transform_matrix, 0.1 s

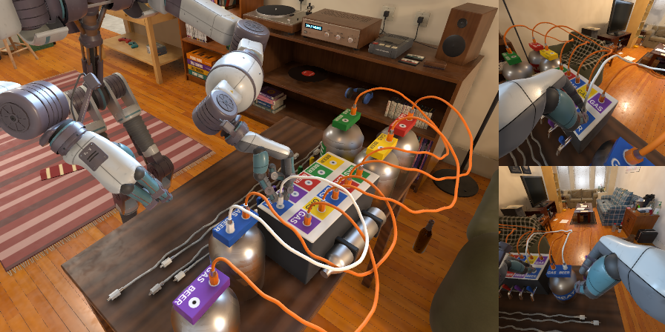R 799 -334 335, 13 53 -84, 97 -23 0, 9, tips 21 37 153, 23 79 155, 9 54 93. L 913 -84 211, 46 -28 -84, -51 -86 1, 0, tips 21 -43 152, 24 -72 154, 9 -56 78. Base. Camera 1249 -584 781, -51 59 -63, 76 65 -1
right matrix: 0.187 0.974 0.127 0.799 0.818 -0.226 0.529 -0.334 0.544 0.005 -0.839 0.335; gripper: 0.009; thumb: 0.021 0.037 0.153; index: 0.023 0.079 0.155; middle: 0.009 0.054 0.093
left matrix: 0.727 -0.506 0.465 0.913 -0.419 -0.863 -0.282 -0.084 0.544 0.010 -0.839 0.211; gripper: 0.000; thumb: 0.021 -0.043 0.152; index: 0.024 -0.072 0.154; middle: 0.009 -0.056 0.078
base: 0.000 0.000 0.000

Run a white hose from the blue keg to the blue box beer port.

right matrix: 0.188 0.974 0.125 0.799 0.818 -0.225 0.529 -0.334 0.544 0.003 -0.839 0.335
left matrix: 0.726 -0.505 0.466 0.915 -0.419 -0.863 -0.282 -0.082 0.545 0.009 -0.839 0.206; thumb: 0.029 -0.080 0.135; index: 0.031 -0.037 0.136
